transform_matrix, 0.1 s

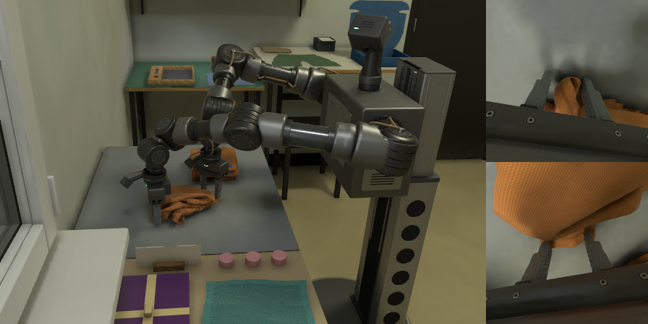R 511 -76 20, 0 0 -100, 76 -65 0, 48. L 681 58 19, 0 0 -100, 13 -99 0, 44. Base. Camera 584 1256 770, -12 -89 -43, -99 12 3
right matrix: 0.654 0.757 0.002 0.511 0.757 -0.654 -0.002 -0.076 -0.001 0.003 -1.000 0.020; gripper: 0.048
left matrix: 0.991 0.135 0.004 0.681 0.135 -0.991 0.002 0.058 0.004 -0.002 -1.000 0.019; gripper: 0.044
base: 0.000 0.000 0.000

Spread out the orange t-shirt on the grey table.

right matrix: 0.654 0.757 0.002 0.511 0.757 -0.654 -0.002 -0.076 -0.001 0.003 -1.000 0.018
left matrix: 0.991 0.135 0.004 0.682 0.135 -0.991 0.002 0.058 0.004 -0.002 -1.000 0.018
